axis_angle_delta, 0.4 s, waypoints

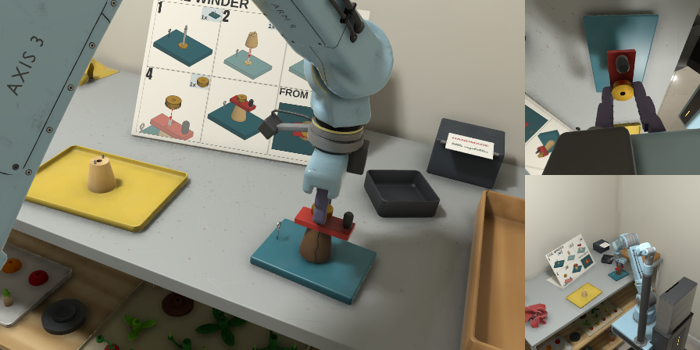R 515 -195 916, 0 0 -100, -99 -11 0, 26. Base. Camera -37 -313 1287, 80 30 -52, 40 -92 7

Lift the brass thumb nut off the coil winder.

position: -0.6 1.1 -0.1; rotation: 0.00 0.00 1.00 54.9; gripper: 0.0
